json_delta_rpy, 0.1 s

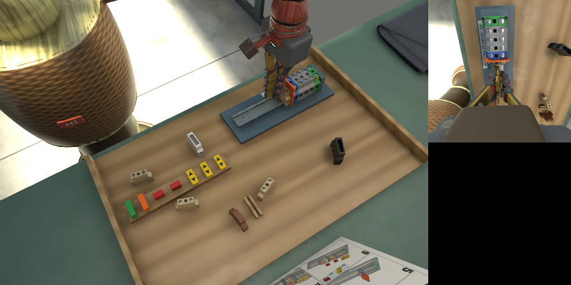R 350 491 91, 0 1 -100, 98 19 0, 0. Camera 738 235 644, -48 12 -87, 33 94 -5

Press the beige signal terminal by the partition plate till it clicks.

{"arm": {"position": {"x": -1.0, "y": 4.6, "z": -0.6}}}
